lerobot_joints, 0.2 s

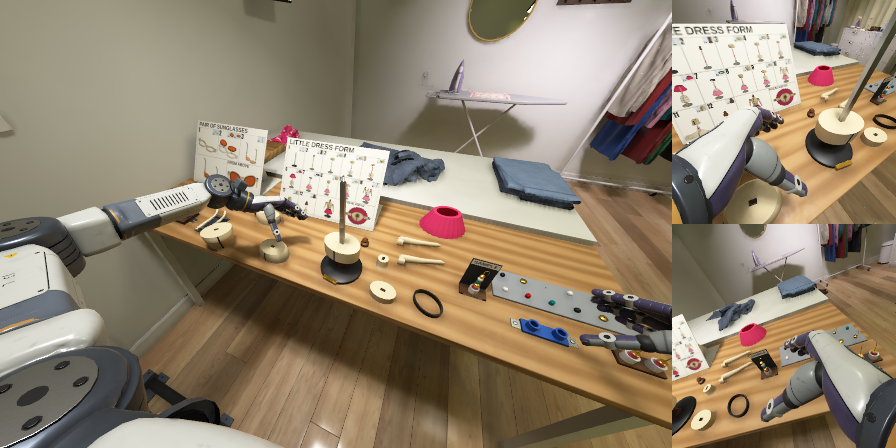R joints -1 40 25 133 -118 72 -117, 479 -292 215, 35 74 -57, 91 -43 0, 96, tips 15 -12 123, 21 106 124, 4 106 125, -13 107 122, -28 104 102. L joints 68 78 -78 87 135 -44 -14, 557 368 132, -6 -63 -77, -98 19 -7, 96, tips 15 11 123, 21 -105 124, 4 -105 125, -12 -105 122, -27 -100 104. Torso joints 592. Base. Head 23 39. Camera 128 34 574, 71 31 -63, 40 -92 0
{"right_j1.pos": -1.4, "right_j2.pos": 40.2, "right_j3.pos": 24.9, "right_j4.pos": 132.8, "right_j5.pos": -118.0, "right_j6.pos": 71.9, "right_j7.pos": -117.1, "right_grip.pos": 100, "right_thumb_x.pos": 15.0, "right_thumb_y.pos": -12.0, "right_thumb_z.pos": 123.1, "right_index_x.pos": 21.1, "right_index_y.pos": 105.6, "right_index_z.pos": 124.2, "right_middle_x.pos": 4.0, "right_middle_y.pos": 106.3, "right_middle_z.pos": 125.3, "right_ring_x.pos": -12.5, "right_ring_y.pos": 106.7, "right_ring_z.pos": 121.6, "right_little_x.pos": -28.1, "right_little_y.pos": 104.4, "right_little_z.pos": 102.2, "left_j1.pos": 68.1, "left_j2.pos": 77.8, "left_j3.pos": -78.2, "left_j4.pos": 87.1, "left_j5.pos": 134.8, "left_j6.pos": -44.0, "left_j7.pos": -14.4, "left_grip.pos": 100, "left_thumb_x.pos": 15.5, "left_thumb_y.pos": 11.2, "left_thumb_z.pos": 123.3, "left_index_x.pos": 21.4, "left_index_y.pos": -104.7, "left_index_z.pos": 124.3, "left_middle_x.pos": 3.8, "left_middle_y.pos": -104.9, "left_middle_z.pos": 125.4, "left_ring_x.pos": -12.5, "left_ring_y.pos": -105.4, "left_ring_z.pos": 122.1, "left_little_x.pos": -27.0, "left_little_y.pos": -100.2, "left_little_z.pos": 104.4, "t1.pos": 591.7, "forward.pos": 0.0, "left.pos": 0.0, "turn_left.pos": 0.0, "pan.pos": 23.4, "tilt.pos": 39.4}

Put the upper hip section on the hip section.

{"right_j1.pos": -1.4, "right_j2.pos": 40.2, "right_j3.pos": 24.9, "right_j4.pos": 132.8, "right_j5.pos": -118.0, "right_j6.pos": 71.9, "right_j7.pos": -117.1, "right_grip.pos": 100, "right_thumb_x.pos": 14.9, "right_thumb_y.pos": -12.0, "right_thumb_z.pos": 123.1, "right_index_x.pos": 21.1, "right_index_y.pos": 105.6, "right_index_z.pos": 124.3, "right_middle_x.pos": 3.9, "right_middle_y.pos": 106.3, "right_middle_z.pos": 125.3, "right_ring_x.pos": -12.6, "right_ring_y.pos": 106.7, "right_ring_z.pos": 121.6, "right_little_x.pos": -28.1, "right_little_y.pos": 104.4, "right_little_z.pos": 102.2, "left_j1.pos": 64.6, "left_j2.pos": 79.4, "left_j3.pos": -76.4, "left_j4.pos": 81.1, "left_j5.pos": 138.6, "left_j6.pos": -47.6, "left_j7.pos": -23.9, "left_grip.pos": 100, "left_thumb_x.pos": 15.4, "left_thumb_y.pos": 11.1, "left_thumb_z.pos": 123.4, "left_index_x.pos": 21.4, "left_index_y.pos": -104.5, "left_index_z.pos": 124.3, "left_middle_x.pos": 3.8, "left_middle_y.pos": -104.7, "left_middle_z.pos": 125.5, "left_ring_x.pos": -12.4, "left_ring_y.pos": -105.5, "left_ring_z.pos": 122.1, "left_little_x.pos": -27.9, "left_little_y.pos": -103.3, "left_little_z.pos": 102.2, "t1.pos": 591.8, "forward.pos": 0.0, "left.pos": 0.0, "turn_left.pos": 0.0, "pan.pos": 23.4, "tilt.pos": 39.4}
